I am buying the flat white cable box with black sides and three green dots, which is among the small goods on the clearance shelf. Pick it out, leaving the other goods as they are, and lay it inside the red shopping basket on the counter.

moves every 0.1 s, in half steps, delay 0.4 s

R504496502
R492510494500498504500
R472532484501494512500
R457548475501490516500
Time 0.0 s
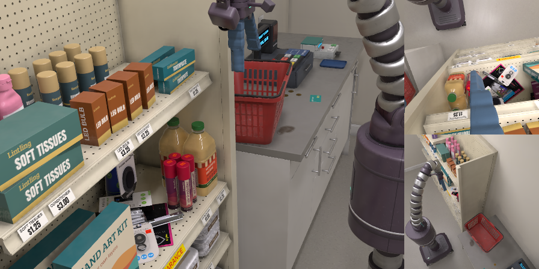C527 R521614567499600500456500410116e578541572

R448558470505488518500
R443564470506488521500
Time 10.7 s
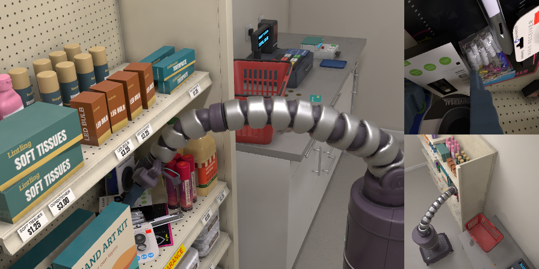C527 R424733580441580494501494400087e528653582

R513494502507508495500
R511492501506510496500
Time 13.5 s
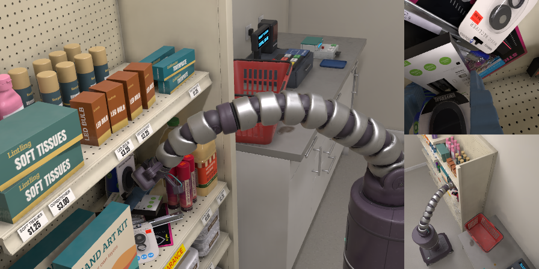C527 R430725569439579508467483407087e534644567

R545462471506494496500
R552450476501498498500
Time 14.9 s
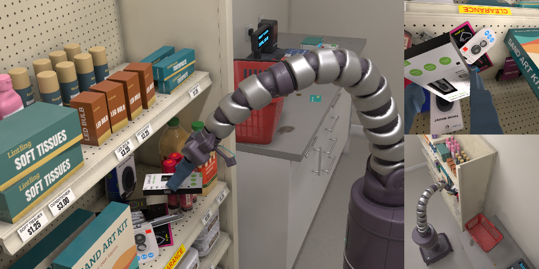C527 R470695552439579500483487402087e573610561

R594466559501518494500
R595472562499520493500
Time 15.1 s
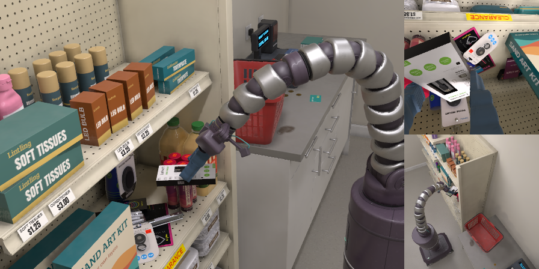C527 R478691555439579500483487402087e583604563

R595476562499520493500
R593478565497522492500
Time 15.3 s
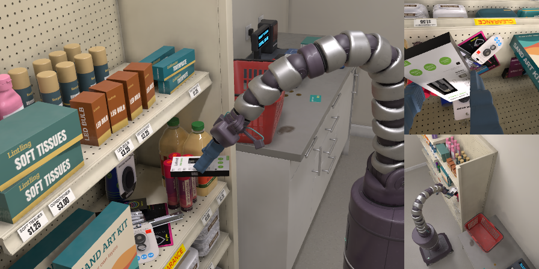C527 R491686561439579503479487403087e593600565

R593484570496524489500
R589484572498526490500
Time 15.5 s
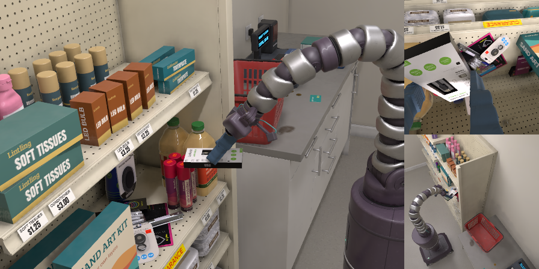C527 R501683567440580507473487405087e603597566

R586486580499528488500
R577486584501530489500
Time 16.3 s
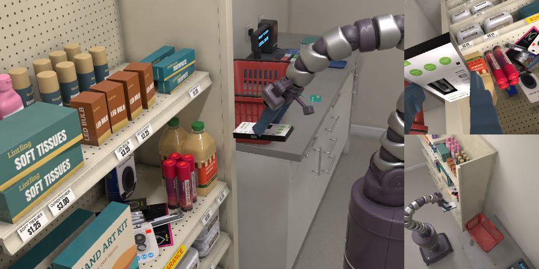C527 R538677598453585522440487421087e631593573

R504480615508520506500
R493478615508518511500
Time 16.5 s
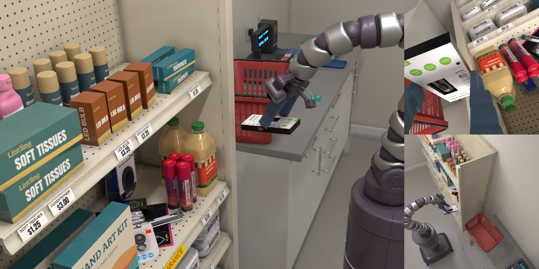C527 R543676606457586526433489426087e633592574

R489480615508516511500
R490482613509516509500
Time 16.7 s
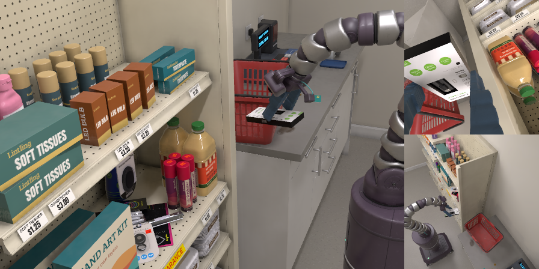C527 R548675621461586532425491434087e632592577

R487486614507516508500
R484486615507518508500
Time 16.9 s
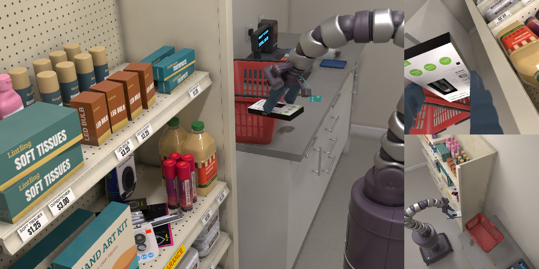C527 R549673633462585537421491440087e630591581

R482488614508518506500
R482490614507520503500
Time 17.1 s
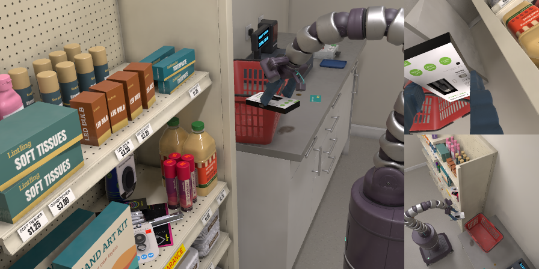C527 R548671645461583540418489444087e628591586

R481490613507520503500
R480492615509520504500
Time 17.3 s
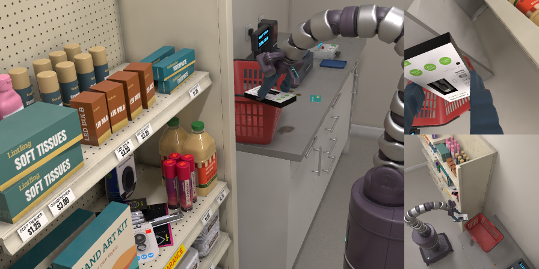C527 R547671654462582542416488448087e625591593

R482496614509520504500
R489500615508522502500
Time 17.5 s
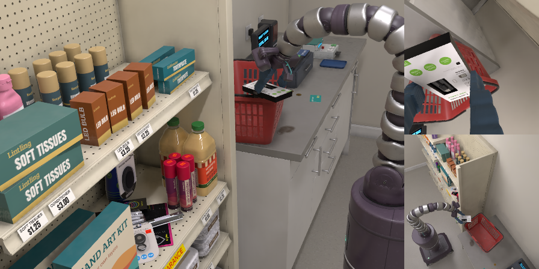C527 R545670670464581546412487454087e619592599

R492506612509526500500
R492514607508530502500
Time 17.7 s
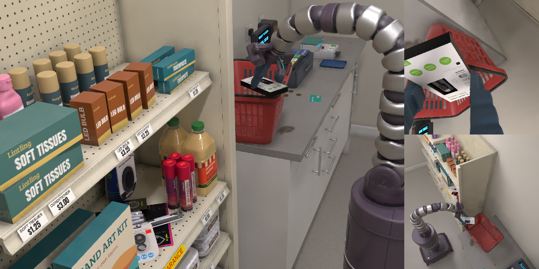C527 R543669681467581549409487460087e613593606

R497522592506530501500
R504524575503526499500
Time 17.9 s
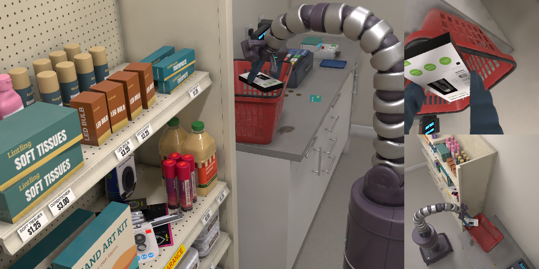C527 R541669694471580552406487467087e607595614

R504514542502514501500
R502500514504506502500
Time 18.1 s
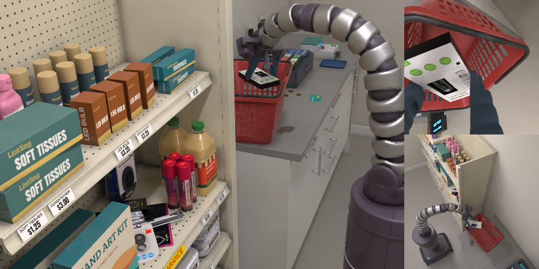C527 R540670706476580555404488475087e600598621

R504496497
hold
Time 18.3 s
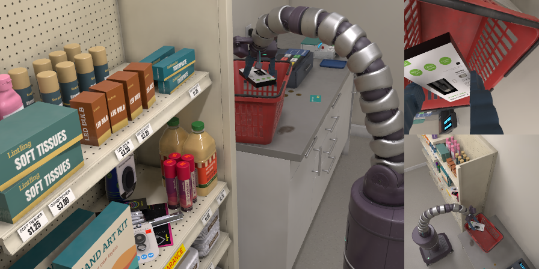C527 R540673716483580558402489486087e593603627

hold
hold
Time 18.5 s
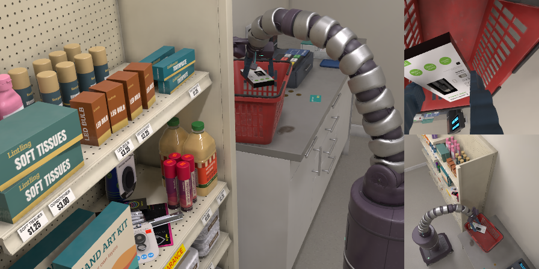C527 R540675722486580558401489492087e589606631

hold
R499494497
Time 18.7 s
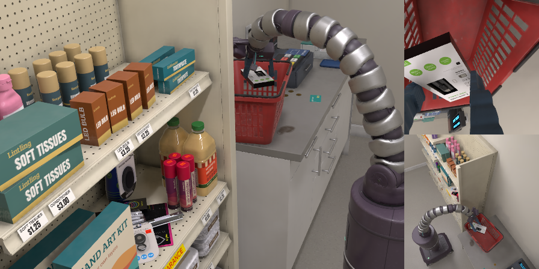C527 R540675721487579560401489493087e589606630

hold
hold
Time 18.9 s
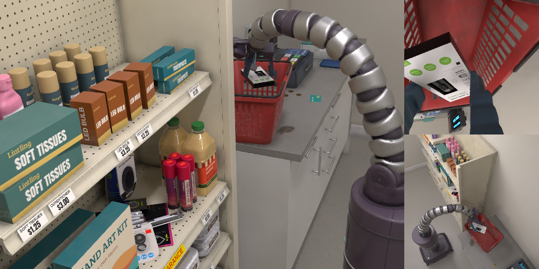C527 R540675722487579560401489493087e589606630

hold
R500514513499500502500
R500534531
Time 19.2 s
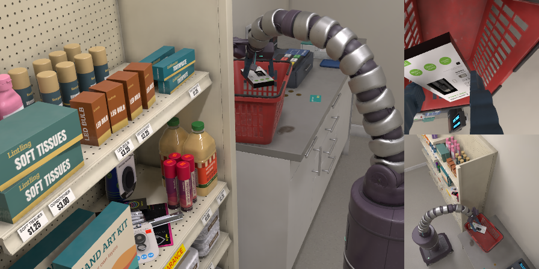C527 R540675722487579560401489493087e589606630

R501554547499500502500
R502562555
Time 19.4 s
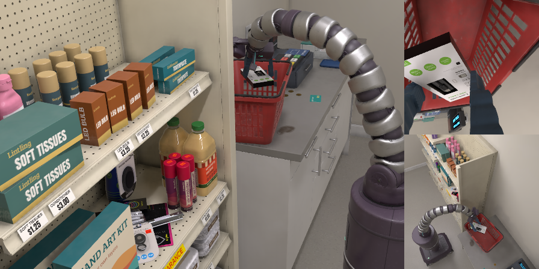C527 R540675722487579560401489493087e589606631

R506568556499500502500
R508570553499502502500
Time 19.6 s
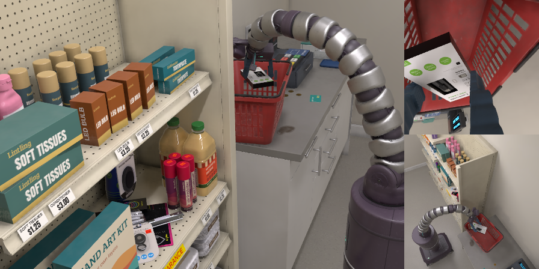C527 R540677724486580559401488493087e589606632

R507576550
R503576544503502499500
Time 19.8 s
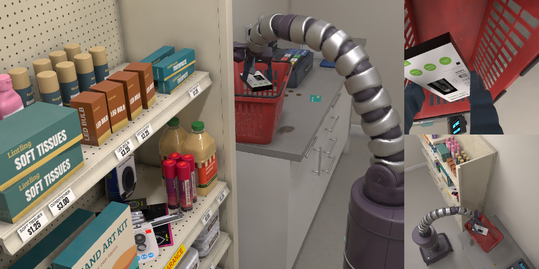C527 R539682728486580558401488493087e588610637

R503582535503504499500
R500582527504504502500
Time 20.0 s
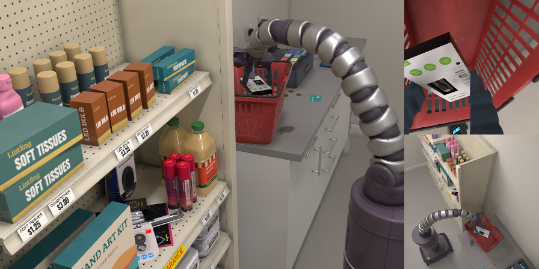C527 R540692736486581557401488494087e587615643

R500582518503502504500
R501586512501504503500
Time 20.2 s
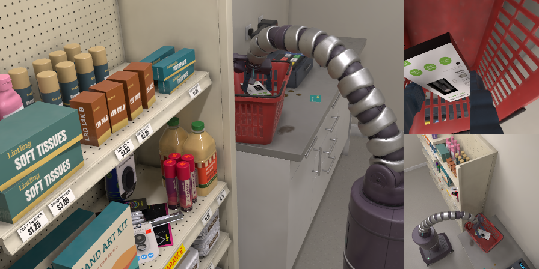C527 R541701741487581557401488495087e585620649

R499576506
R499560502500504500500
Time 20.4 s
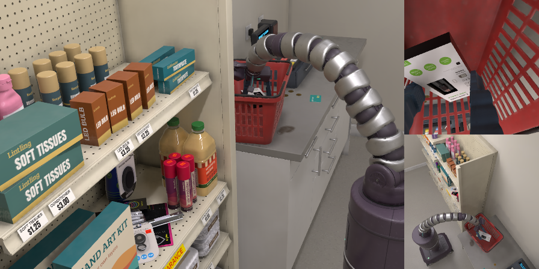C527 R540711745488581557401488497087e583627654

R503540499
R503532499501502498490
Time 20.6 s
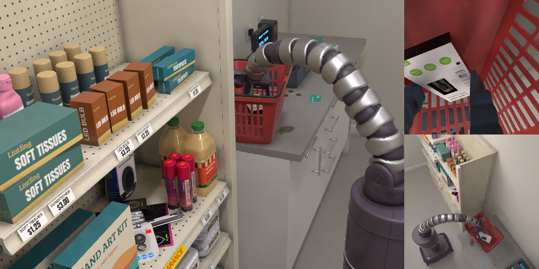C527 R540720748488581558401487498087e582632656

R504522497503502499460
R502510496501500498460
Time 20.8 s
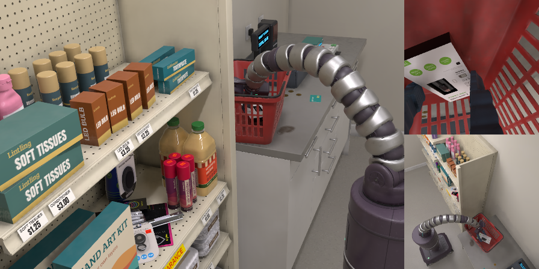C527 R540729748489581558401487499087e580637659

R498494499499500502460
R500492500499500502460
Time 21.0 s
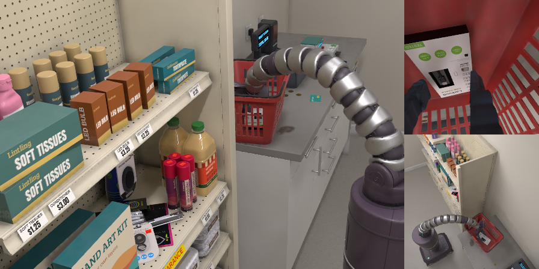C527 R540733749490581558401487500078e579640660

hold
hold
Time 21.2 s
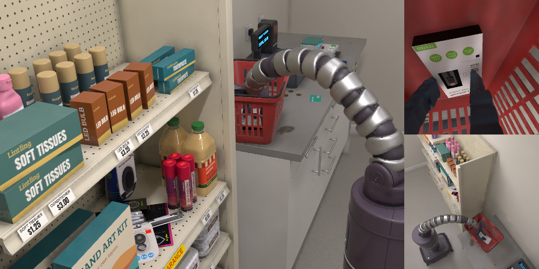C527 R541734749491580559401488501060e577642660

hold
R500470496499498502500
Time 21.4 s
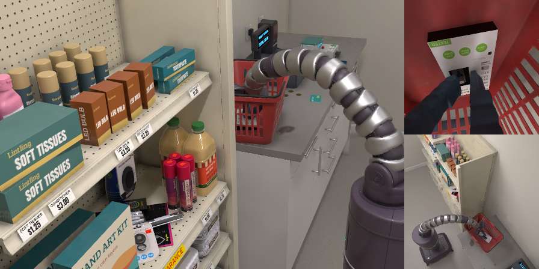C527 R540734749491581558401488501016e577642660

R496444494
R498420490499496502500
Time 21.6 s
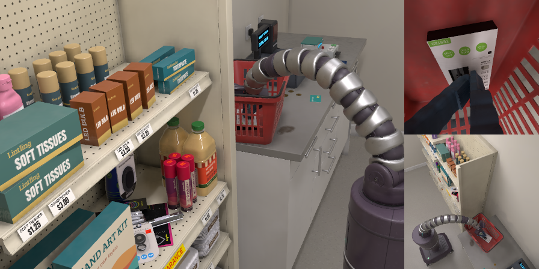C527 R540734749491581558401488500000e577642660

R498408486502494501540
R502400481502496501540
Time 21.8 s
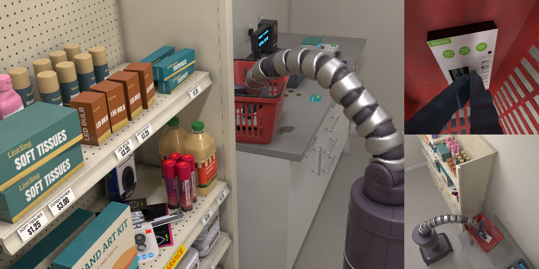C527 R540734749491581558401488500000e578642660

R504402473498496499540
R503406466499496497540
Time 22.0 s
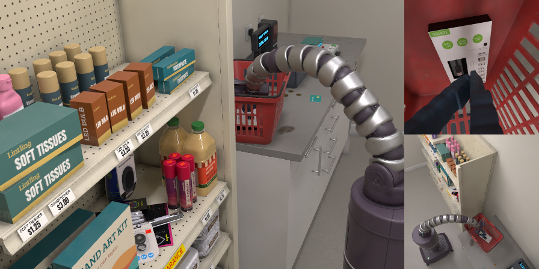C527 R540727748489581558401487499000e579638659

R501406461501498498540
R498410450501498498540
